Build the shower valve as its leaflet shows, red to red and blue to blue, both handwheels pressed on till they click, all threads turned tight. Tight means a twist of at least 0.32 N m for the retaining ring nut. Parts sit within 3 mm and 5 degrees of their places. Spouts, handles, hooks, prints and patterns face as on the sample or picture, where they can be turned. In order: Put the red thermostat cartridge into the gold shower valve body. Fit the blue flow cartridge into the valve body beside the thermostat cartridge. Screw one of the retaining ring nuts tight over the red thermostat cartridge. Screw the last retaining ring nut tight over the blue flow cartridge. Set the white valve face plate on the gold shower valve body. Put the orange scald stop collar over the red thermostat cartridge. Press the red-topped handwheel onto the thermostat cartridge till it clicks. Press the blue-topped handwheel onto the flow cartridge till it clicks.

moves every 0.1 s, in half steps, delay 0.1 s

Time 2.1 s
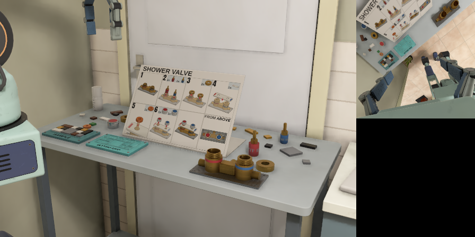C518 R453524505500600500556500417138e421423428

hold
B505499500
B517498500
B533495500
B546493500
B553492500
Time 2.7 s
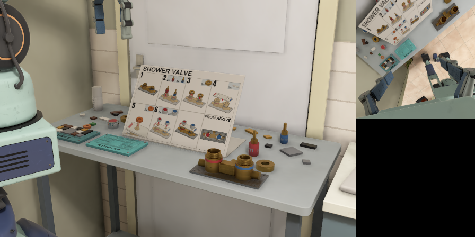C518 R464524510500600500556500417138e433423434

B553493500
B547493500
B536495500
B521497500
hold
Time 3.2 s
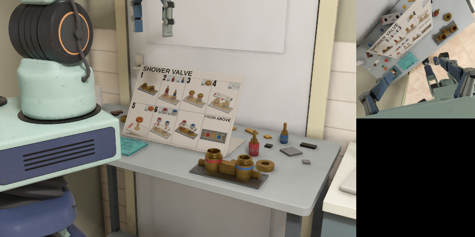C518 R485524521499600499556500417138e453423444

hold
hold
hold
hold
hold
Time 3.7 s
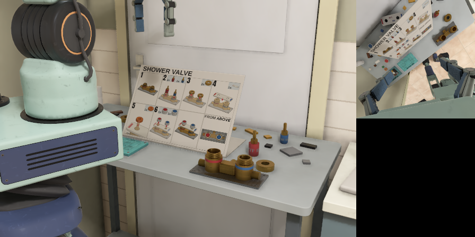C518 R484524520500600500556500417138e452423444

R527510495500510500460
R556522492500520500460
R583532486500528500460
R596538484500534500460
R600540483500536500460
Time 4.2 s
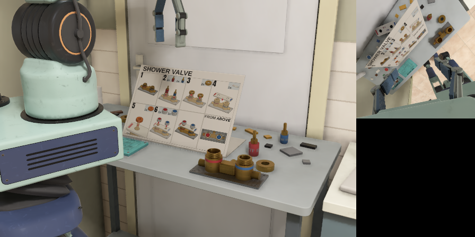C518 R499530517499600499539500408099e458425449

R603540483501536499460
R600540483501536499461
R600540483501536499500
R586536486501530499500
R563526490500522497500
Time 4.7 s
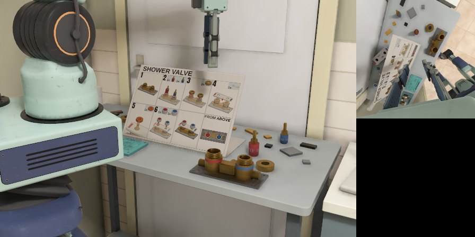C518 R526541513499600500508500400046e471430457

R534514493500512497500
hold
R500500500
R499498501500500500500
hold
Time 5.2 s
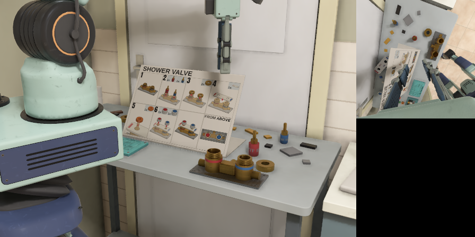C518 R530543512500600500502500400046e473432459

R500500500
R504504498500502500500
R520516496500510500500
R538532494500520500500
R558550490500532500500
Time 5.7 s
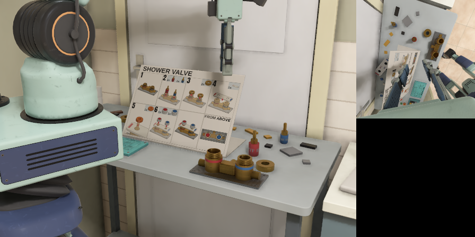C518 R534546511500600500494500400046e476433461

R567564489500538500500
R567572489500536500500
R560580487501534499500
R546588491501526499500
R532590494501518499500
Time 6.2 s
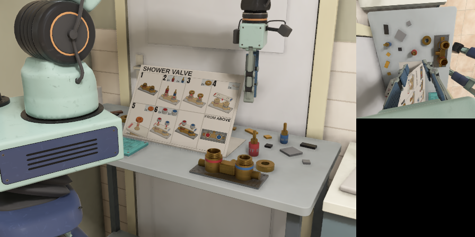C518 R550566508499600500464499407046e490445470

R518578498501510499500
R507558498
R500530500
hold
hold
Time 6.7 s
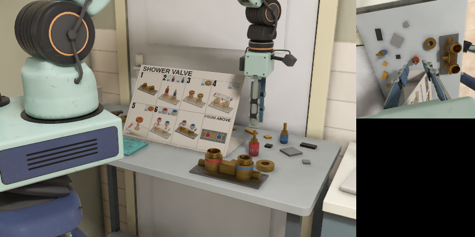C518 R553580508499600500460500409046e496452474

R500500500
R500506500
R500526500
R499548501
R499558501
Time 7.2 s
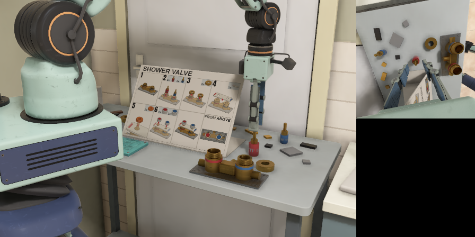C518 R553585508500600500460500408046e498455475

R499552501
R499532499
hold
hold
R500498500500502500460
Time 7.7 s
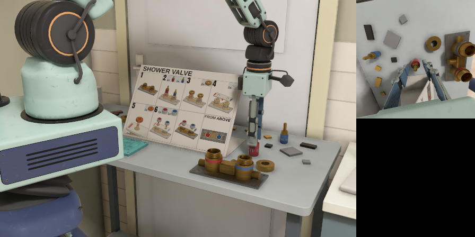C518 R552592508500600500460500408046e500458477

R500500500500502500460
R501500501500500500460
R500500500500500500461
hold
hold
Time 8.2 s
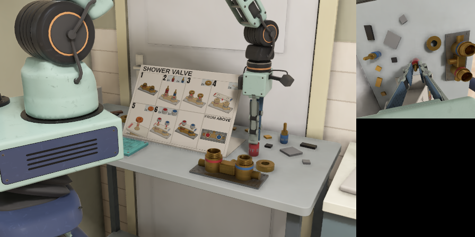C518 R552592508500600500459500409018e500458477

hold
hold
hold
hold
R500476500
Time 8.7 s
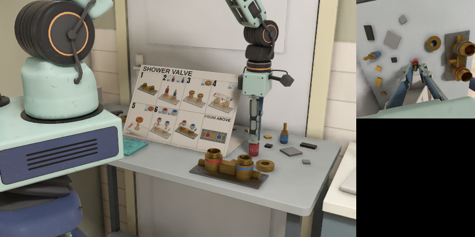C518 R552592508500600500459500409018e500458477

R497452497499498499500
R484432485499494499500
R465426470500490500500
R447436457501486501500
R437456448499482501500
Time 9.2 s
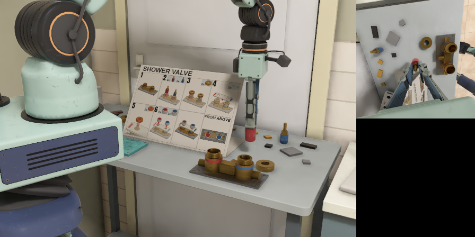C518 R546576502500600501465501406018e491445469

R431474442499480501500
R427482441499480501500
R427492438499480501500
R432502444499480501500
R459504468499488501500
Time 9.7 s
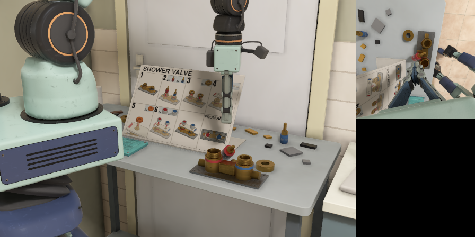C518 R527572486501600501484501401000e479433457

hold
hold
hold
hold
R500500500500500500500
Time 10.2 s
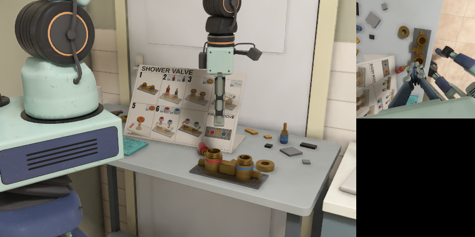C518 R525573485500600500485500401000e479433457

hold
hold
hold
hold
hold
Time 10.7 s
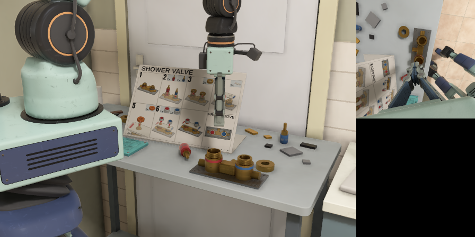C518 R525573485500600500485500401000e479433457

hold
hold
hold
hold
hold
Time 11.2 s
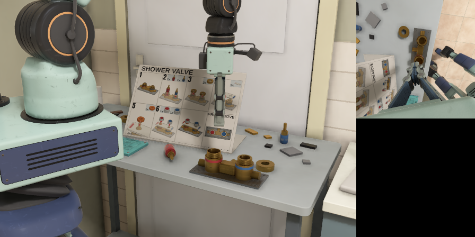C518 R525573485500600500485500401000e479433457

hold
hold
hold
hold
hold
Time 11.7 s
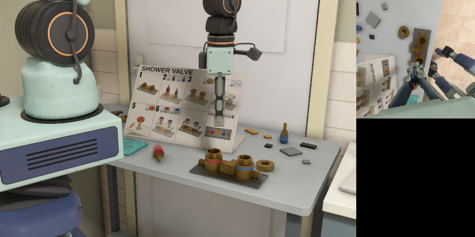C518 R525573485500600500485500401000e479433457

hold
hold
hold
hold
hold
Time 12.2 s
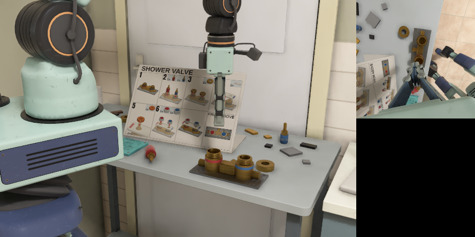C518 R525573485500600500485500401000e479433457

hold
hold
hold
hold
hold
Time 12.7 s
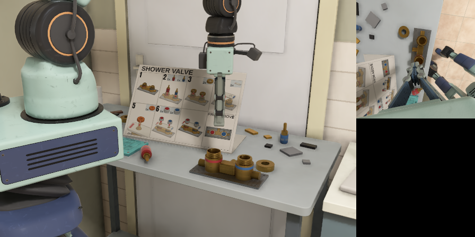C518 R525573485500600500485500401000e479433457

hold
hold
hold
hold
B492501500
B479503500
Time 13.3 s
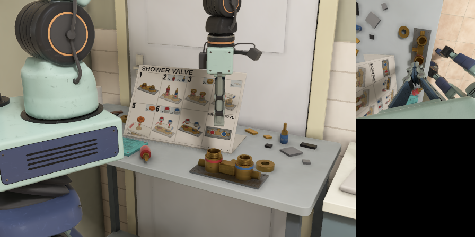C518 R524573485500600500485500401000e478433456

B464506501
B452508501
B446508501
B447508501
B454507501
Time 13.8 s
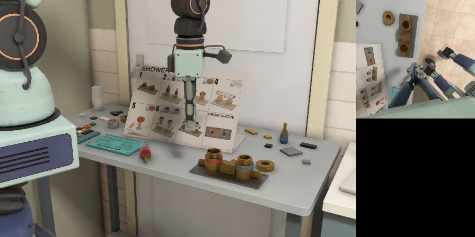C518 R501572474500600500486500401000e455433446

B466505501
B482503500
hold
hold
hold
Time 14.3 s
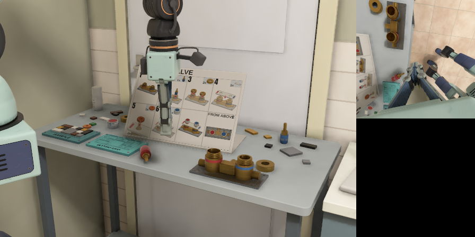C518 R493573470500600500486500401000e446433441

hold
hold
hold
R493504507514514502540
R489508515530526506540
R491508516536532508540
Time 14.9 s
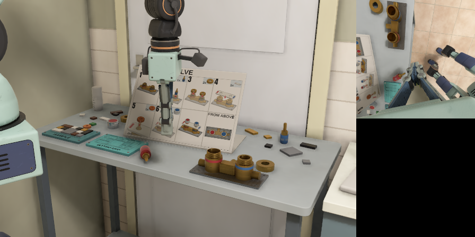C518 R492573472499600507479507402004e448432438

R489510517536532511536
R488510516534530513500
R488510516535532516500
R488510516533530517500
R488512519535528518500
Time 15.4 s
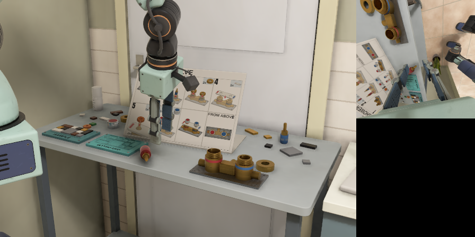C518 R489576476495592539450531420046e460435421

R488514519535528521500
R489514517533528523500
R487514518535526524500
R488512519534524526500
R489514520534522528500
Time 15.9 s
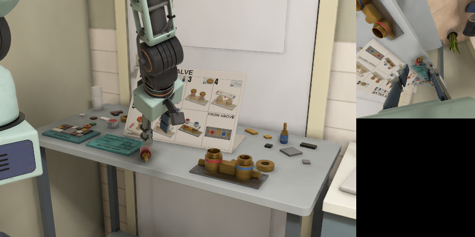C518 R485580481492574567425539447046e477451397

R489516520534520528500
R488518519532520530500
R488518519532518533500
R487520520532516533500
R487522520532514533500
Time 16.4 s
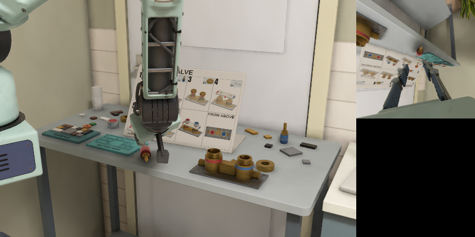C518 R482584487489547588408527473046e491477382

R487524520531512534500
R488528522531510534500
R489532520527508530500
R491536516521504525500
R495522509512502514500
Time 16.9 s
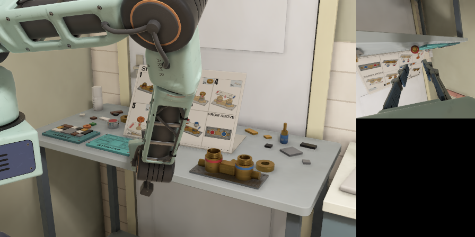C518 R479592492488517598401503487046e497507379

hold
hold
hold
hold
hold
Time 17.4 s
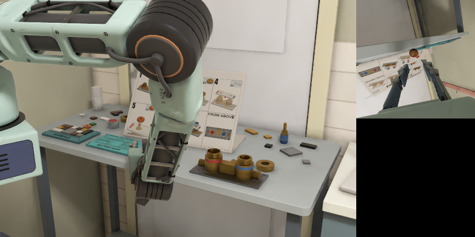C518 R478594493488513598401500488046e497509379

R501500501
hold
hold
hold
R499520504500500500490
R496540510
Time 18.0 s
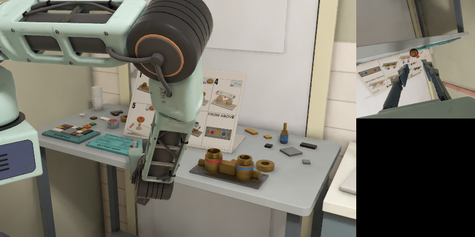C518 R478595493488514598401500488046e497511380

R495544514
R495538514
R496522507
R499508501
hold
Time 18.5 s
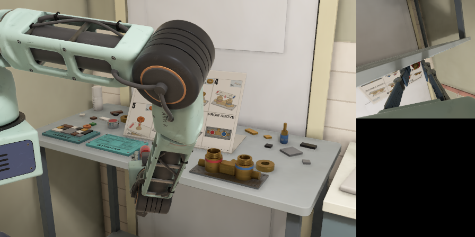C518 R477603496487513598401500487036e498519382

R500500500499500501464
hold
hold
hold
hold
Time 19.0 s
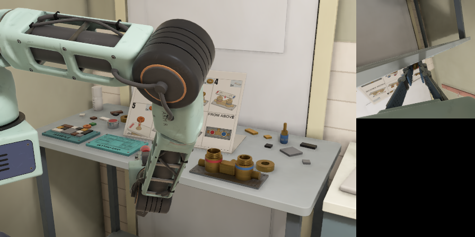C518 R477603496487514598401499487018e498518383

hold
hold
hold
R501472501493500493500
R503444500485500486500
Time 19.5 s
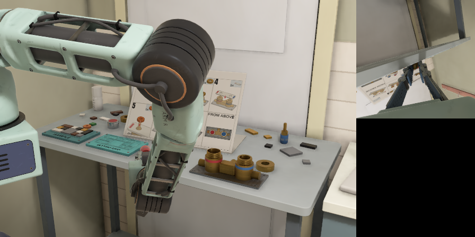C518 R477601496488516598401501488018e498516382

R507424498479496478500
R514418494475494474500e479360494
R521428492472492471500
R525442491469492472500
R531456490469490472500
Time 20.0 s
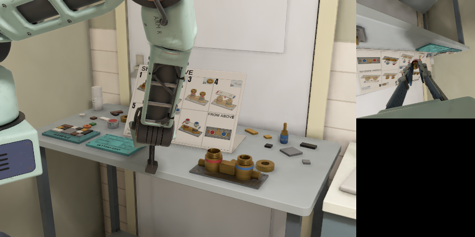C518 R482582494490543590404520480018e492479383

R535462489469490472500
R536470487468488473500
R538476489469486474500
R542480490469486474500
R543484488468486476500
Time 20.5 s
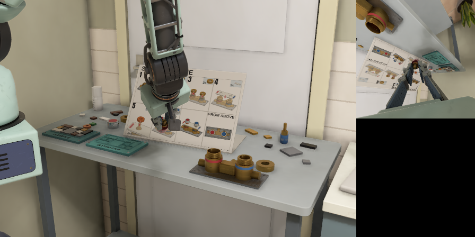C518 R492575491495570571415534460018e477450400

R545486487465484476500
R543488488467482477500
R543490488465482479500
R545492487464482480500
R545494490465480482500
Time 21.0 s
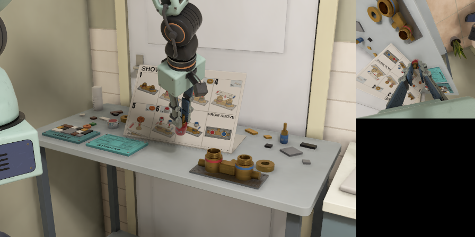C518 R504572488501590545431533436018e462437426

R543498488464480483500
R545500487463478485500
R543500488464478486500
R542506487463478487500
R539512487464478489500
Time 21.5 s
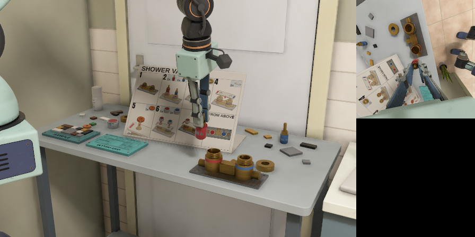C518 R516571484508599513450516415018e456439446

R532522492467480491500
R524528495473484494500
R513520495484490496500
hold
R499500499499500499500
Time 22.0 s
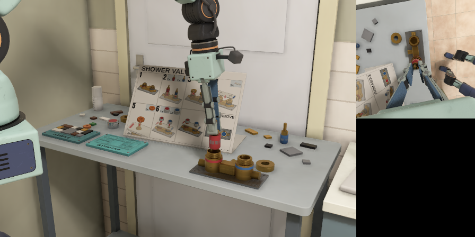C518 R522576483513599495462500408018e456445457

hold
hold
R499506499
R499516499
R499524499
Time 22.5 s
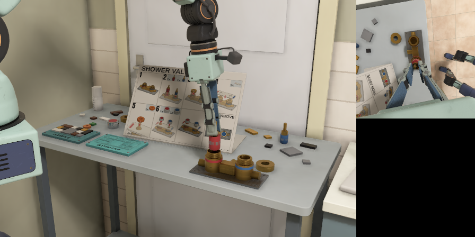C518 R521578483513599494461499408018e456446458

R499526499
R497528497500500503500
R496534496
R496536496
R496536496
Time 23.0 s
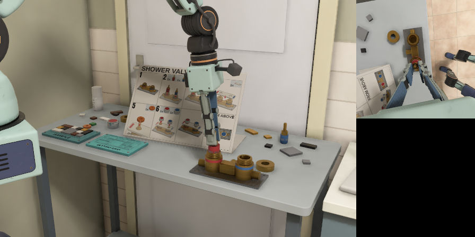C518 R521584483512599495461500408018e459450460

R496536496
R496534496
R496528496
R496532496497500503500
R494536497
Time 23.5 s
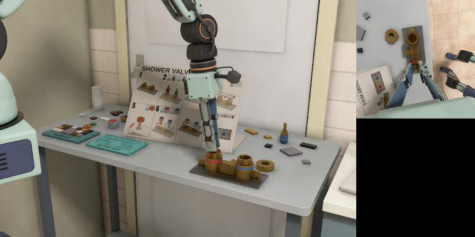C518 R521587483513599495462500408018e461452461

R494540497
R493544496
R494546495
hold
hold
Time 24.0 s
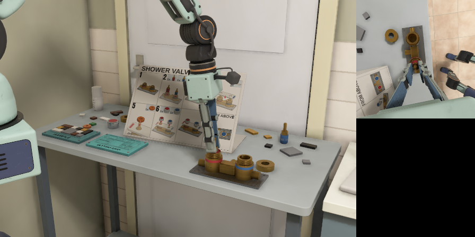C518 R521588483513599495462500408018e461452462

R496532496
R497524497
R497514497499500501500
R499506499499500501528
R499504499
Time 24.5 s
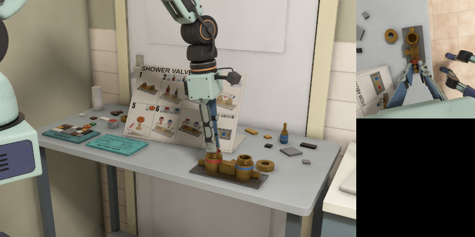C518 R521588483512599494462499408020e460452461

R500504500500500500500
hold
R499502501
hold
hold
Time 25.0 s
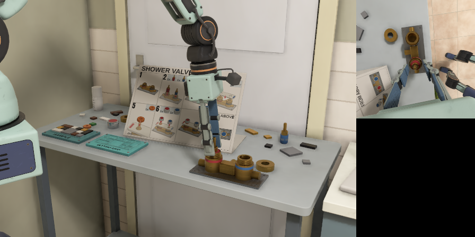C518 R521588483512599494462499408046e461452462

hold
R500482500
R500464500
R500446500
R500438500
R500444500
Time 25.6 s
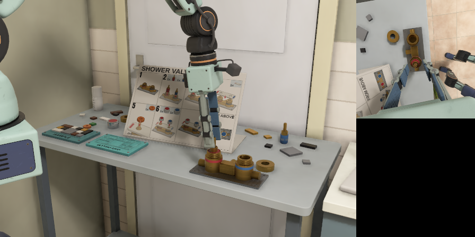C518 R521579483512599494462500408046e456446458

R500460500
R501480499
hold
R500500500
hold
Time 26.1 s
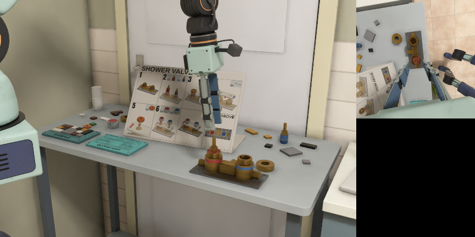C518 R521572483512599494462500408046e454444456

B502500500
B509499500
B523497500
B539494500
B550493500
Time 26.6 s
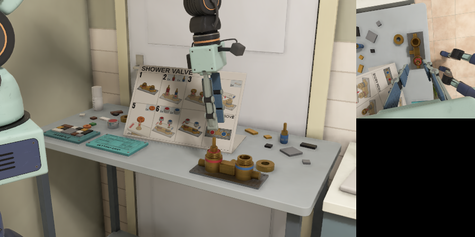C518 R526571486513599495462500408046e462443460

B554492500
B552493500
B543494500
B531496499
B514498500
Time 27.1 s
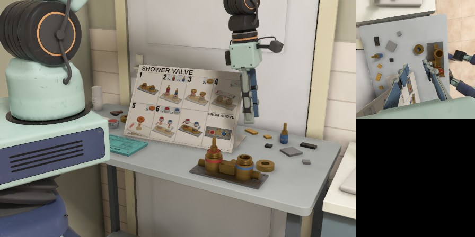C518 R551572498512599494461499408046e485444472

hold
hold
hold
hold
hold
